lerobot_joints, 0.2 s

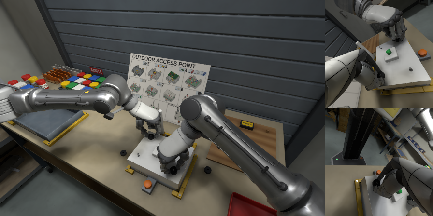R joints 48 54 -41 111 108 -90 -69, 518 -193 89, 1 1 -100, -63 77 0, 8, tips 16 33 134, 16 67 135, 7 47 70, -11 45 61. L joints 70 32 -69 97 78 -54 -4, 629 -71 89, 0 0 -100, -18 98 0, 7, tips 16 -34 133, 17 -68 135, 7 -47 71, -11 -45 63. Torso joints 744. Base. Camera 262 -271 573, 71 28 -64, 32 -95 -6
{"right_j1.pos": 47.8, "right_j2.pos": 54.0, "right_j3.pos": -41.3, "right_j4.pos": 110.9, "right_j5.pos": 108.3, "right_j6.pos": -90.1, "right_j7.pos": -68.6, "right_grip.pos": 7, "right_thumb_x.pos": 15.8, "right_thumb_y.pos": 33.5, "right_thumb_z.pos": 133.8, "right_index_x.pos": 16.4, "right_index_y.pos": 67.4, "right_index_z.pos": 134.8, "right_middle_x.pos": 7.3, "right_middle_y.pos": 47.4, "right_middle_z.pos": 70.0, "right_ring_x.pos": -10.8, "right_ring_y.pos": 45.2, "right_ring_z.pos": 61.4, "left_j1.pos": 70.0, "left_j2.pos": 32.1, "left_j3.pos": -68.7, "left_j4.pos": 97.2, "left_j5.pos": 78.2, "left_j6.pos": -53.9, "left_j7.pos": -4.0, "left_grip.pos": 7, "left_thumb_x.pos": 15.9, "left_thumb_y.pos": -34.2, "left_thumb_z.pos": 133.4, "left_index_x.pos": 17.1, "left_index_y.pos": -67.6, "left_index_z.pos": 134.6, "left_middle_x.pos": 6.7, "left_middle_y.pos": -47.0, "left_middle_z.pos": 71.4, "left_ring_x.pos": -10.8, "left_ring_y.pos": -44.9, "left_ring_z.pos": 62.5, "t1.pos": 744.2, "forward.pos": 0.0, "left.pos": 0.0, "turn_left.pos": 0.0}

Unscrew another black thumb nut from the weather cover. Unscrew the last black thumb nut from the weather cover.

{"right_j1.pos": 47.8, "right_j2.pos": 54.2, "right_j3.pos": -41.3, "right_j4.pos": 111.2, "right_j5.pos": 108.2, "right_j6.pos": -90.0, "right_j7.pos": -68.1, "right_grip.pos": 0, "right_thumb_x.pos": 15.8, "right_thumb_y.pos": 37.5, "right_thumb_z.pos": 132.8, "right_index_x.pos": 16.9, "right_index_y.pos": 64.9, "right_index_z.pos": 133.9, "right_middle_x.pos": 7.3, "right_middle_y.pos": 47.4, "right_middle_z.pos": 71.5, "right_ring_x.pos": -10.8, "right_ring_y.pos": 45.2, "right_ring_z.pos": 62.3, "left_j1.pos": 70.0, "left_j2.pos": 32.0, "left_j3.pos": -68.7, "left_j4.pos": 97.4, "left_j5.pos": 78.1, "left_j6.pos": -53.9, "left_j7.pos": -3.9, "left_grip.pos": 0, "left_thumb_x.pos": 16.4, "left_thumb_y.pos": -38.1, "left_thumb_z.pos": 132.4, "left_index_x.pos": 17.3, "left_index_y.pos": -63.1, "left_index_z.pos": 133.7, "left_middle_x.pos": 6.7, "left_middle_y.pos": -47.0, "left_middle_z.pos": 72.9, "left_ring_x.pos": -10.8, "left_ring_y.pos": -43.9, "left_ring_z.pos": 64.1, "t1.pos": 744.3, "forward.pos": 0.1, "left.pos": -0.1, "turn_left.pos": 0.0}
